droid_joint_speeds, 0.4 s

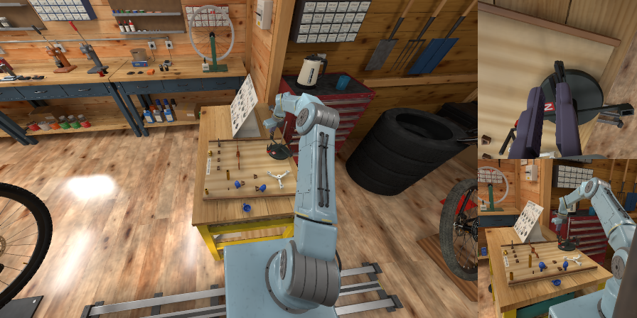R joints 20 57 20 60 -31 65 136, 750 -112 133, 18 7 -98, 39 -92 0, 13. Torso joints 583. Base. Camera 19 175 709, 67 -8 -74, -11 -99 0

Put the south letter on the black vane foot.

[-0.19, -0.26, 0.02, 0.47, 0.02, -0.28, 0.45, 0.73, 0.000, 0.000, 0.000, 0.000]
